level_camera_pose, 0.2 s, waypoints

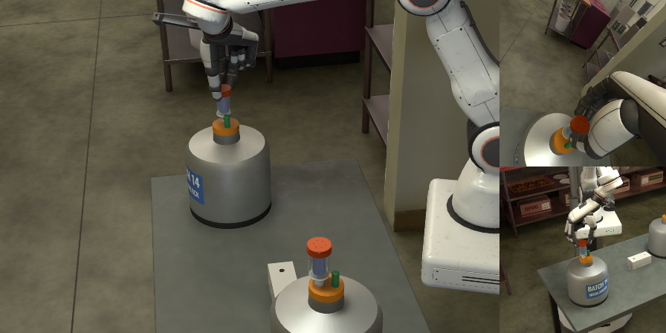R -98 852 1672, -3 100 1, 27 0 96, 32, tips 22 39 176, 34 91 177, 9 93 176, -15 60 80, -31 59 73. Base. Camera 1946, -2 54 84, 100 4 0
R476713668497600501527500596032t500500500i500500500m500500500r500500500l500500500 B500500500

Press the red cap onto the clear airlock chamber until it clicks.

R476714668498600500527500596017t501513497i499494498m500494499l501499500
